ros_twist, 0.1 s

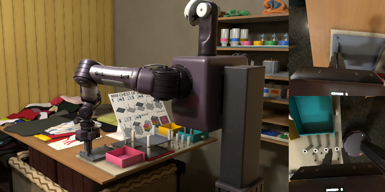R 353 -292 87, 0 0 -100, -100 0 0, 29. L 569 215 37, 0 0 -100, -1 -100 0, 3. Base. Camera -620 990 554, 71 -69 -17, -70 -72 0

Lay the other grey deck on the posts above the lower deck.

right_twist: {linear: {x: 0.000, y: 0.000, z: 0.000}, angular: {x: 0.00, y: 0.00, z: 0.00}}
right_gripper: {position: 0.029}
left_twist: {linear: {x: 0.001, y: 0.001, z: 0.079}, angular: {x: 0.00, y: 0.00, z: 0.00}}
left_gripper: {position: 0.000}
cmd_vel: {linear: {x: 0.000, y: 0.000}, angular: {z: 0.00}}
